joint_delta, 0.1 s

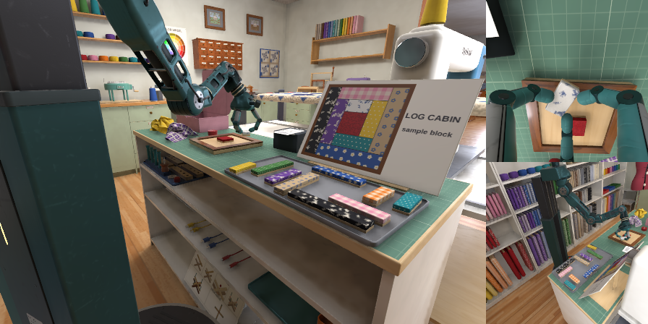R joints -1 33 83 -34 -93 -129, 582 -53 68, 0 -1 -100, -51 86 -1, 38, tips 0 -30 137, 22 13 136, -22 13 135. Torso joints 648. Base. Camera -315 -451 261, 87 39 -31, 41 -91 -1

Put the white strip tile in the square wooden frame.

R463532435545581442485t500506498i497499499m503498499 B500500500
